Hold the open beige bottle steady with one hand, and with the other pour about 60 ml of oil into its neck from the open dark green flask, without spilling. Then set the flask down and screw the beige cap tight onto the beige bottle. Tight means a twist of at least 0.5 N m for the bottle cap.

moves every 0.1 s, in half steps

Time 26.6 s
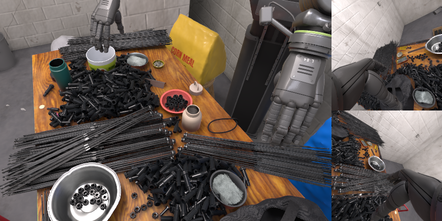C550 R463599403500600500461500408081t513490603i518589604m503590605r489590602l476588586e499504471 L547581317500600500539500592081t513510603i518411604m503410605r489410602l476412586e632525341

R502498502 L504498502
R504492502 L504494502
R504478500e498482498 L504480502e498484500
R504460500e498464498 L502460500e498464500
R502444500e500448498 L502444500e498448500
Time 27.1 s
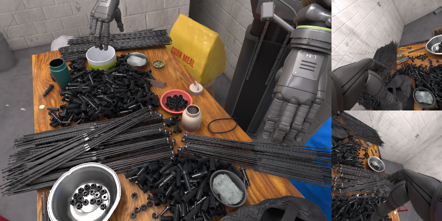C550 R463596403500600500461500408081t513490603i518589604m503590605r489590602l476588586e499501471 L547578317500600500539500592081t513510603i518411604m503410605r489410602l476412586e632522341

R502438502e502444500 L502438502e498446500
R502438502e502444500 L504438502e500446500
R504448502e496448498 L504448502e498450500
R504464502e492460494 L504466500e498460498
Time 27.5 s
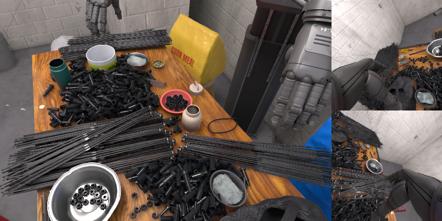C550 R463586403500600500461500408081t513490603i518589604m503590605r489590602l476588586e500491471 L547568317500600500539500592081t513510603i518411604m503410605r489410602l476412586e632513341

hold
R502494500
L502498502
hold
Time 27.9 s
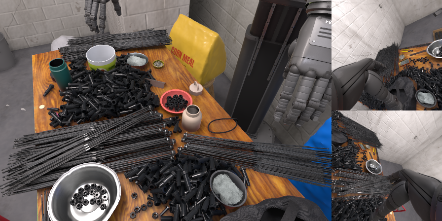C550 R463584403500600500461500408081t513490603i518589604m503590605r489590602l476588586e499489471 L547567317500600500539500592081t513510603i518411604m503410605r489410602l476412586e632510341

hold
hold
hold
R500500498498500502500
R496502488494498502500
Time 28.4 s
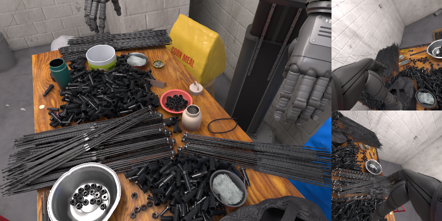C550 R462584403500600499461499408081t513490603i518589604m503590605r489590602l476588586e499489471 L547566317500600500539500592081t513510603i518411604m503410605r489410602l476412586e632510341

R489506472488498504500
R479508453482496506500
R472510437474498507500
R464512423466498507500
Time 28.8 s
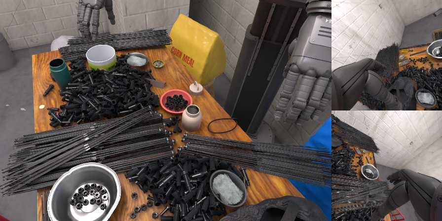C550 R458586394497599488463488408081t513490603i518589604m503590605r489590602l476588586e493494471 L547566317500600500539500592081t513510603i518411604m503410605r489410602l476412586e632510341

R456512411458502509500
R449512405452506509500e432614504
R439512404446512511500e434634500
R430514412440520508500e442650502
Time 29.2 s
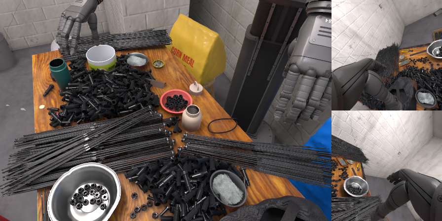C550 R448588377491592462461462416081t513490603i518589604m503590605r489590602l476588586e482512472 L547566317500600500539500592081t513510603i518411604m503410605r489410602l476412586e632510341

R418518426436528508500e452670503
R407524447434540506500
R397538477436550506500
R392556513440560502500e510702508
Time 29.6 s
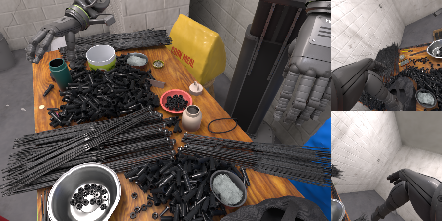C550 R431593368476572435447434447081t513490603i518589604m503590605r489590602l476588586e476541473 L547566317500600500539500592081t513510603i518411604m503410605r489410602l476412586e632510341

R397572541442568498500e532702505
R410570560442572486500e554700503
R430552566439570472500e572688500
R444534574435564460500e588674494
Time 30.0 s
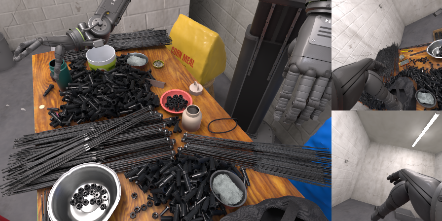C550 R415602376454551428429430496081t513490603i518589604m503590605r489590602l476588586e483573474 L547566317500600500539500592081t513510603i518411604m503410605r489410602l476412586e632510341

R449530595433562454500e600656491
R453542621435562452500e608640487
R460562647441562452500e614622485
R474582663449560455500e615604483
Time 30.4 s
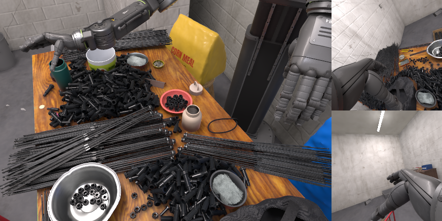C550 R407610397441539429420459544081t513490603i518589604m503590605r489590602l476588586e500597473 L547566317500600500539500592081t513510603i518411604m503410605r489410602l476412586e632510341

R489596668457558459500e613586481
R508604664463554463500e605570481
R520602651471548467500e595556481
R528592633477540471500e581542482
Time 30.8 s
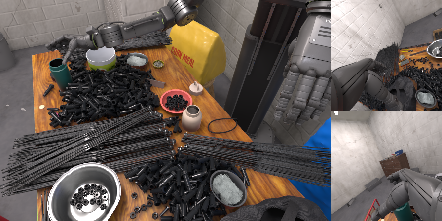C550 R408627424430540441432488572081t513490603i518589604m503590605r489590602l476588586e518610471 L547566317500600500539500592081t513510603i518411604m503410605r489410602l476412586e632510341

R531576607483532478500e564532484
R528558579488524484500e548522487
R519536551492516490500
hold
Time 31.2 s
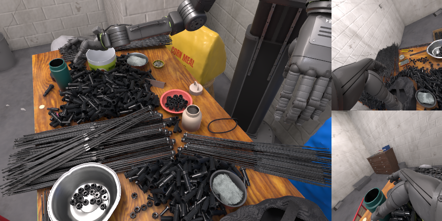C550 R412637437427542447441500581081t513490603i518589604m503590605r489590602l476588586e527614469 L547566317500600500539500592081t513510603i518411604m503410605r489410602l476412586e632510341

hold
R504498502
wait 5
R504496502
hold
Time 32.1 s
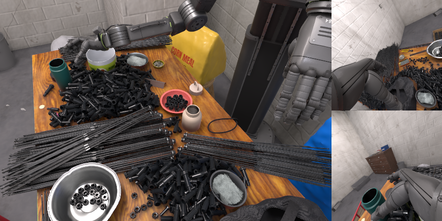C550 R412637437426542447442500582081t513490603i518589604m503590605r489590602l476588586e528614469 L547566317500600500539500592081t513510603i518411604m503410605r489410602l476412586e632510341

R504496502
hold
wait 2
L498506506502504502500
L488520516508510502500
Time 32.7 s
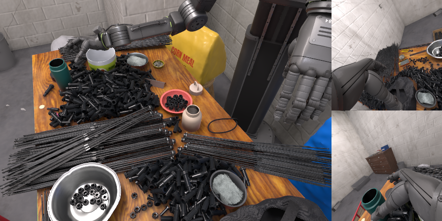C550 R412637437426542447442500582081t513490603i518589604m503590605r489590602l476588586e528614469 L547567317500600500539500592081t513510603i518411604m503410605r489410602l476412586e632510341

L473544533516520504500
L457566553524530509500
L440586574532542515500
L425600598539550521500e473590477
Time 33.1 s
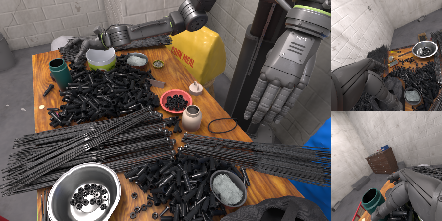C550 R412637438426542447442500582081t513490603i518589604m503590605r489590602l476588586e528614469 L540576325497599513553490584081t513510603i518411604m503410605r489410602l476412586e629518338

L417606624545558531500e471608479
L410604648551560543500e466624485
L407594666555558556500
L409576674556552568500
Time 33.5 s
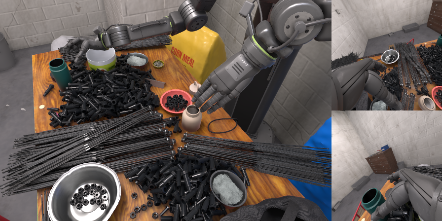C550 R412637437426542447442500582081t513490603i518589604m503590605r489590602l476588586e528614469 L525594350487589543581484557081t513510603i518411604m503410605r489410602l476412586e623537335

L413554674558540580500
L420530662558524588500e483684540
L428510640555504594500e488686560
L441498606551480593500e496684580
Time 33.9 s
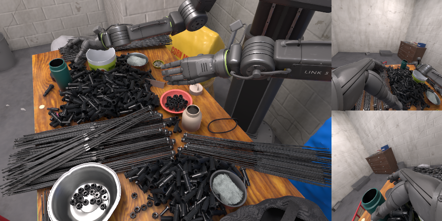C550 R412637437426542447442500582081t513490603i518589604m503590605r489590602l476588586e528614469 L510600379463557573592510538081t513510603i518411604m503410605r489410602l476412586e620567340

L454498571550458587500e503680600
R502496500 L473506537546436575500e511670620
L490524506542418557500e514654636
L510550482539406535500e520634647
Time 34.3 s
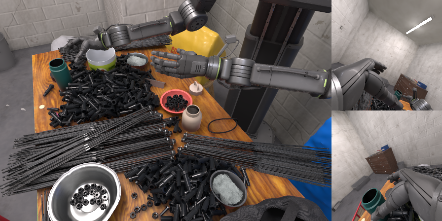C550 R412637437426542447442500582081t513490603i518589604m503590605r489590602l476588586e528614469 L502600387425512565565533569081t513510603i518411604m503410605r489410602l476412586e621596358

L531580471536400515500e524614653
L551604471534400495500e526594655
L569622480533404479500e526572653
L580630492531414465500
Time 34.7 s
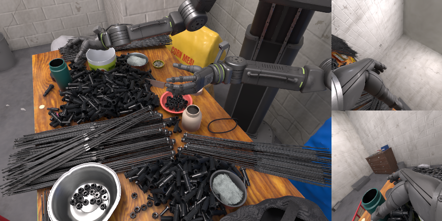C550 R412637437426542447442500582081t513490603i518589604m503590605r489590602l476588586e528614469 L507615381401502515515517597081t513510603i518411604m503410605r489410602l476412586e626613383

L590630506529424457500
L590622518527436455500
L585606528523448457500
L573586530519460461500
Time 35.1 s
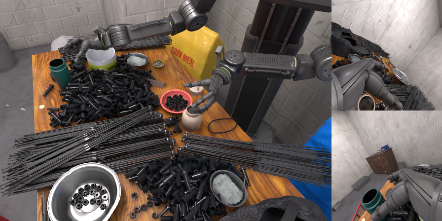C550 R412637437426542447442500582081t513490603i518589604m503590605r489590602l476588586e528614469 L522636381406527478478503597081t513510603i518411604m503410605r489410602l476412586e631618403

L557562528515472468500
L537540519511482480500
L520520511506492490500
hold
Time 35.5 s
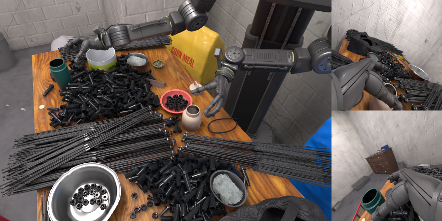C550 R412637438426542447442500582081t513490603i518589604m503590605r489590602l476588586e528614469 L530645384415542469466500594081t513510603i518411604m503410605r489410602l476412586e632619411

hold
hold
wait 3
L504496500
hold
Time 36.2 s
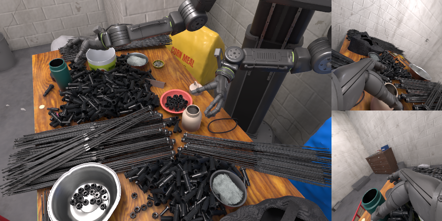C550 R412637437426542447442500582081t513490603i518589604m503590605r489590602l476588586e528614469 L530645384415542469466500594081t513510603i518411604m503410605r489410602l476412586e633619412

hold
hold
R494512494t500502501i500498501m500497500r500497500l500498501 L500514500500508502500t500498501i500502501m500503500r500503500l500502501e503502478
R484528486t500509502i500496501 L498532496498516506500t500494502i500503501m500502500e505502454
R471546475t500502501i500498501m500498500r500498500l500499501 L496552490498526510500t500481504i500510503m500505501r500503500e510500442
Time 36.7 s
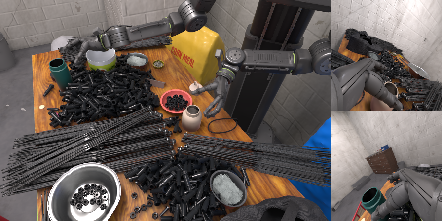C550 R411639437426542447442500581081t513492604i518587605m503588605r490588602l476586587e527615467 L530647385413541472469500595081t513508604i518412605m503412605r490412602l476414587e633619409

R465556471m500499500 L494562486498530512500t500496501i500502501m500501500e508498444
R463554469 L490562488498528510500t500503499i500499500m500501500e499496456
R465546471 L486556492498522508500t500509498e485496468
R469536475 L482544496500514504500e471492475
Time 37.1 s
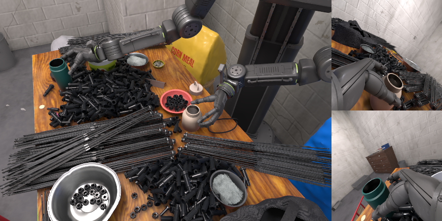C550 R404648432426542447442500581081t513492604i518587605m503587605r490587602l476586587e521614456 L528658383407535485484500599078t513505605i518415605m503414605r490413602l476414587e633618400

R473526477 L482534498e463490479
R478518481 L484524498e464490487
R482512486 L488518498
R490508492 L492510498
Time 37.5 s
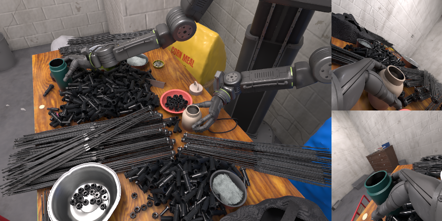C550 R400652428426542447442500581081t513492604i518587605m503587605r490587602l477586587e515612448 L524663382407534488487500599081t513507604i518414605m503414605r490413602l476414587e627617398

hold
hold
hold
hold
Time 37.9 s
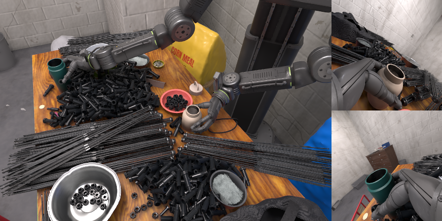C550 R399653427426542447442500581081t513492604i518587605m503587605r490587602l477586587e514611447 L524664382407534488487500599081t513507604i518414605m503414605r490413602l476414587e626617398

hold
hold
hold
hold
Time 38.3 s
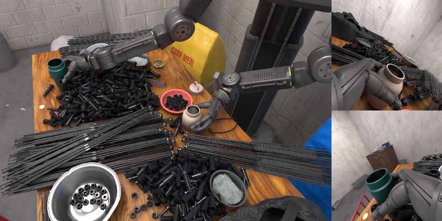C550 R399653427426542447442500581081t513492604i518587605m503587605r490587602l477586587e514611447 L524664382407534488487500599081t513507604i518414605m503414605r490413602l476414587e626617398

hold
R498496500t500504500i500497500m500497500r500497500l500498501 Lt500497500i500502500m500502500r500503500
R494496500t500506500i500495500m500495500r500495500l500496502 Lt500494500i500504500m500505500r500505500l500501501
Rt500506500i500495500m500495500l500496502 Li500504500r500505500
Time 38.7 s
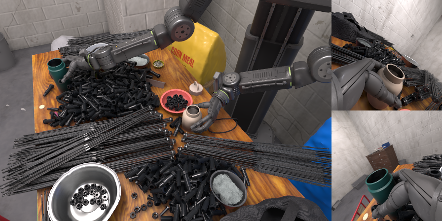C550 R398653427426542447442500581075t513496604i518583605m503584605r490585602l477583588e513611447 L524664382407534488487500599076t513504605i518416605m503416605r490416602l476414587e626617398

R498498502t500506500i500495500m500495500r500495500l500495502 Lt500495500i500505500m500505500r500505500
Rt500506500i500495500m500495500r500495500l500495502 Lt500495500i500505500m500505500r500505500l500503501
Rt500506500i500495500m500495500r500495500l500495502 Lt500494500i500505500m500505500r500505500l500504502
Rt500506500i500495500m500495500r500495500l500495501 Lt500499500i500504500m500505500r500505500l500502501
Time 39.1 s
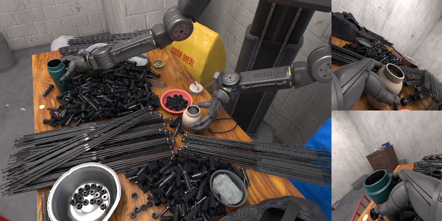C550 R398653428426542447442500581063t513502604i518577605m503578605r490579602l477577591e513611447 L524664382407535488487500599065t513499604i518422605m503422605r490422602l476417588e626617398

Rt500501500i500495500m500495500r500495500l500495501 Lt500501500i500505500m500499500r500505500l500501501
Ri500495500m500495500r500495500l500495500 Lt501481500i500508501m500504500r500502500l501505502
Ri500495500m500495500r500495500l500498499 Lt502460494i500515500m500509499r500504500l501508503
Ri500499500m500495500r499495500 Lt504447485i499523498m500514498r500506500
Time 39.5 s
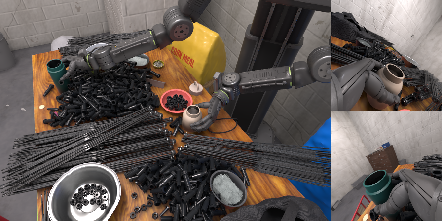C550 R398653428426542447442500581058t513502604i518573605m503573605r490575602l477569593e513611447 L524664382407535488487500599061t513497605i518424606m503423605r489423602l477422591e626617398

Rt500503500i500499500m499500500r499494500l500500498 Lt503451486i499525497
Rt501523499i500490500m500495500r500493500l500499499 Lt503452485i499526497m500516498r501508500l500503500
Rt502540492i500480497m500490498r500494500 Li499527497r501509500l500502500
Rt504551484i499474495m501486497r500495500 Ll500503501
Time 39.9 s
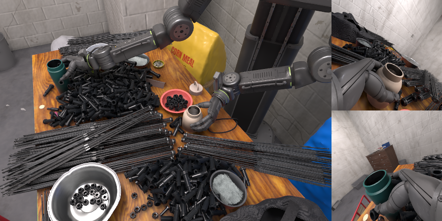C550 R398653427426543447442500581054t513505604i518571605m503572605r490571602l477568591e513611447 L524663382407535488487500599059t514495605i518424605m503423605r489423602l477426591e626617398

R502496500i499473495r500493500l500499500 Lt501452485l500503501
R502480502i499473494m500485497l500498500
R502462502t504549483m500484497
R500436502t505550481i499471493m501482496r501493499l500496500
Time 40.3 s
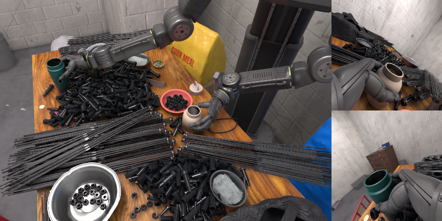C550 R398651428426543448442500582053t512506605i518571605m503572605r489571602l477567591e513611448 L524664382407535488487500599059t514495605i518424605m503423605r489423602l477426592e626617398

R502416502i499470493 L504500502
R504402500
R506400498
R510402494500496502500e499496544
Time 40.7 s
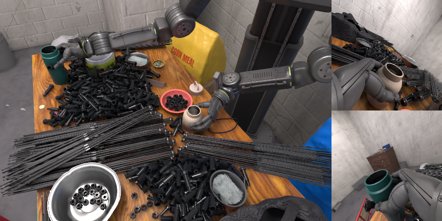C550 R398636428426543448442500582053t513506604i517571605m503572605r489571602l477564591e515612455 L524664382407535488487500599059t514495605i518424605m503423605r489423602l477426592e626617398

R520404491502492506500t504551481i500469493m501481496l500499500e501496548 Lt500452485m501516498l501502500
R540422483506482510500
R563450474508470514500
R577476466510462518500
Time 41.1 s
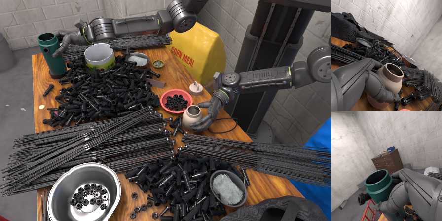C550 R403623425429541443435495576053t513506604i517571605m503572605r489571602l477563591e518612464 L524664382407535488487500599059t514495605i518424605m503423605r489423602l477426591e627617398

R581492464511460520500
R583500462511458520500e549502555
R583504462511458520500e545498553
R583504464511458520500e541496549
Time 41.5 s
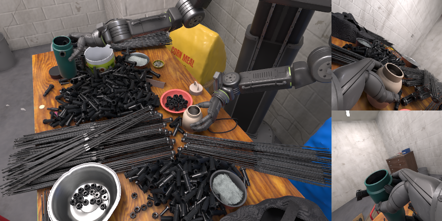C550 R417623418440538430420482558053t514506604i517571605m503572605r489571602l477563591e526613473 L524664382407535488488500599059t514495605i518425605m503423605r489423602l477426591e626617398

R583504464511458520500e539496543
R583504464511458520500e535496537 Lt499452485r501509500l500503501
R583504462511460520500e531494533
R583504462511460520500
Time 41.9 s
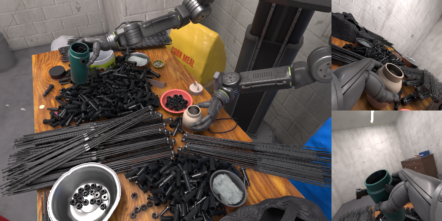C550 R431624411454538420412469536053t514506604i517571605m503572605r489571602l477563591e533612480 L524663382407535488488500599059t513496604i518425605m503423605r489423602l477426592e626617398

R581502462511460520500
R581502462511458520500
R581502462511458520500
R581502460511458520500
